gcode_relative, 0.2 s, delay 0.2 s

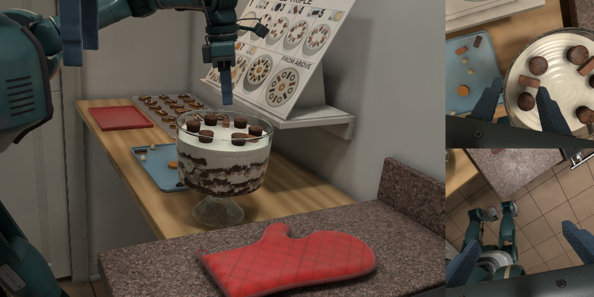R 280 -281 394, 0 1 -100, 0 -100 -1, 110. L 516 88 248, 15 -2 -99, -13 -99 0, 46. Camera 391 -877 487, 12 93 -35, 99 -10 7

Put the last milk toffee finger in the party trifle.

T2 G91 G1 X-2.0 Y30.2 Z-9.4 A-0.1 B-1.8 C5.4 S47.5
